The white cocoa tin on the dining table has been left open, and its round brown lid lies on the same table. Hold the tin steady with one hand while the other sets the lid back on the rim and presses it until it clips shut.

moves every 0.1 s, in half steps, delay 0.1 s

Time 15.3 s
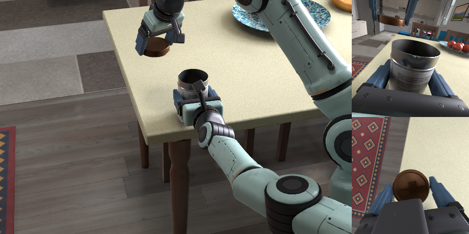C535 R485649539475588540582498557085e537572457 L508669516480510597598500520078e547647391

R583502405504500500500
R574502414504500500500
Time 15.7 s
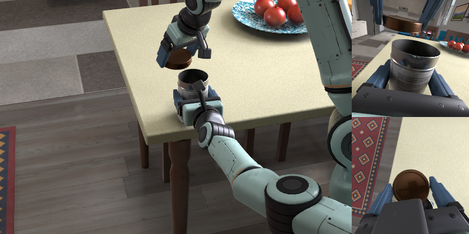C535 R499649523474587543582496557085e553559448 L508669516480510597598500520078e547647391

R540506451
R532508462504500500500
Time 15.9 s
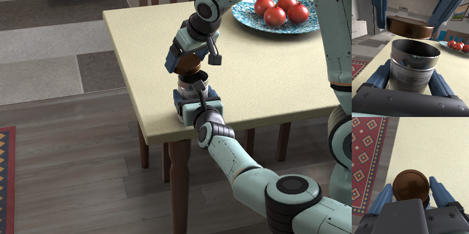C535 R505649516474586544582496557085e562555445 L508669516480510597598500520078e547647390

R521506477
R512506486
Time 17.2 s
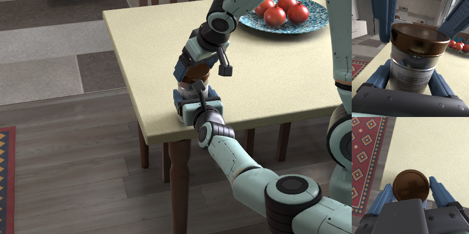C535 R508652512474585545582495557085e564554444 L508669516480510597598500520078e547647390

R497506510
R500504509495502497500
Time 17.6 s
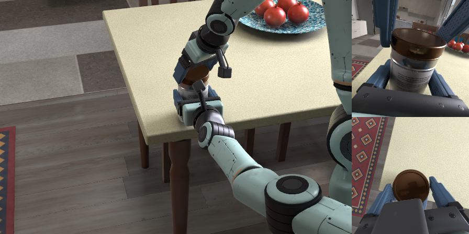C535 R508653513474586544582495557085e562555445 L508669516480510597598500520078e547647391

R498510504483500498500
R497512501489500499500 L499502497500500500500
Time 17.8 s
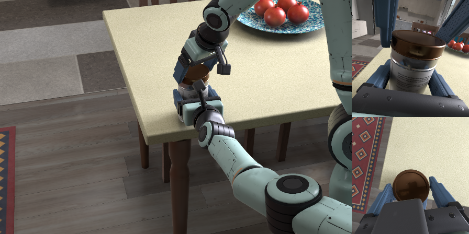C535 R508654513476589540582497557085e561555446 L508669516480510597598500520078e547647391

R500512500
R500514500
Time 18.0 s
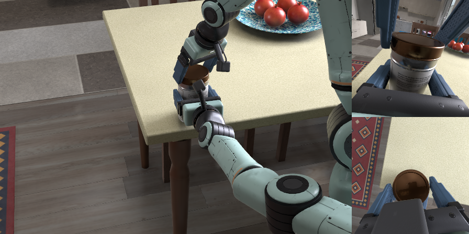C535 R508655513476591535582499557085e559556447 L508669516480510597598500520078e547647390

R500514500 L500500500
R500516500
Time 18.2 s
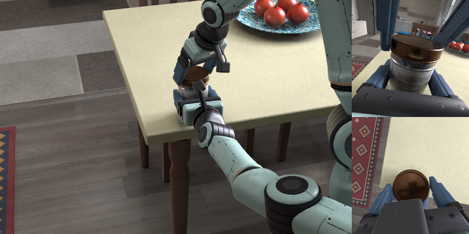C535 R508655513476591535582499557085e559556447 L508669516480510597598500520078e547647390

R500514500
R500516500
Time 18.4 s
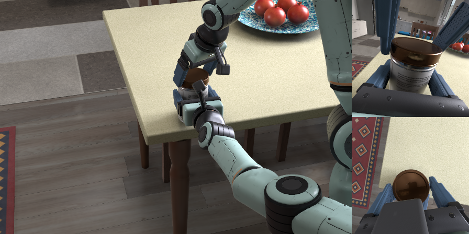C535 R508657513476590535582499557085e558557447 L508669516480510597598500520078e547647390

R500500500500500500500
R500500500
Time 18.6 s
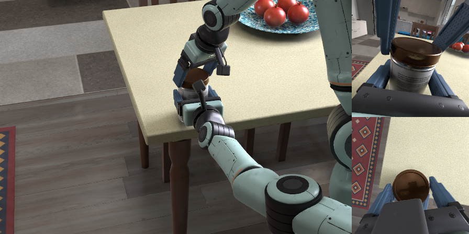C535 R508657513476590536582500557085e558557447 L508669516480510597598500520078e547647390

hold
hold
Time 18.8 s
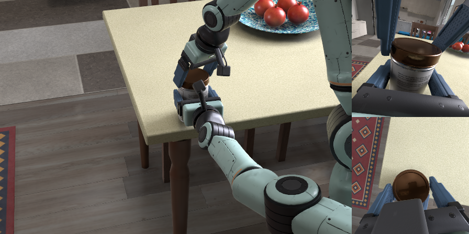C535 R508657513476590536582500557085e558557447 L508669516480510597598500520077e546647390

hold
hold
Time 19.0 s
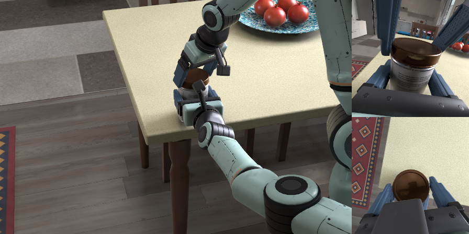C535 R508657513476590536582499557085e558557447 L508669516480510597598500520077e546647390

R500498500498500499510 L499500502500500500517
R500500500 L500500500
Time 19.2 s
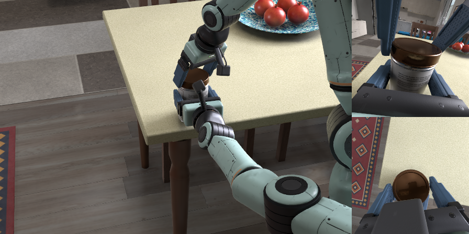C535 R508657513476590535582500557093e558557447 L508669516480510597598500520088e546647390

hold
R500500500 L501500498
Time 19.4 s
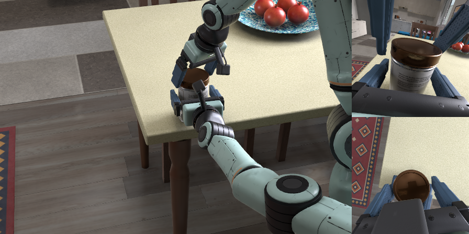C535 R508657513476591535582499557094e558557447 L508669516480510597598500520094e546647390

R500496500 L502502496
R500486500 L506504487498500499500
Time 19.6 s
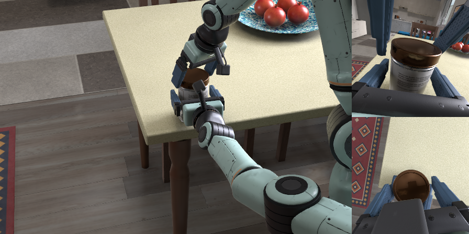C535 R508657513476591535582500557094e558557447 L508669516480510597598500520094e546648390

R500480500 L504498478
R500472500 L505492471
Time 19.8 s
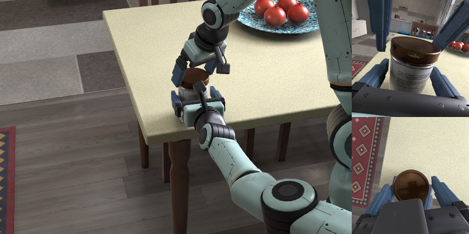C535 R508655513476591535582500557094e559556447 L509670514480511597598499520094e544651387

R500472500 L503488468e475538452
R500470500 L505490467502500501500e474528454
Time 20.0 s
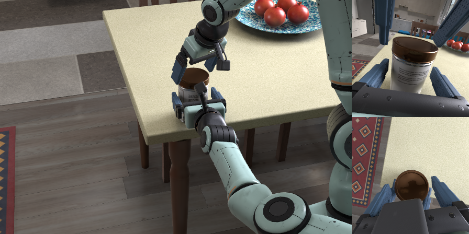C535 R508653513476591535582500557094e561556446 L509669511480511597598500520094e542655383

R500472500 L503490466e474520458
R500470500 L507492468e478518460
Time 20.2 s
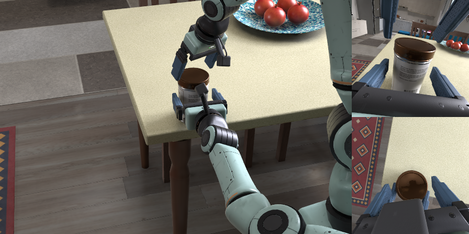C535 R508650513476591535582500557094e563555446 L510668508480511597598500520094e540657379

R500460500 L507488459e476520450
R500440500 L513484437e467524428
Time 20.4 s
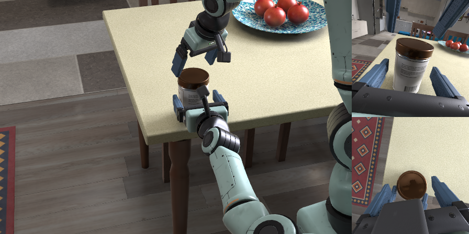C535 R508648513476591535582500557094e564555446 L510667506480510597598500520094e539658377

R500430500 L514482422e464526415
R501436498 L515484429e467512423
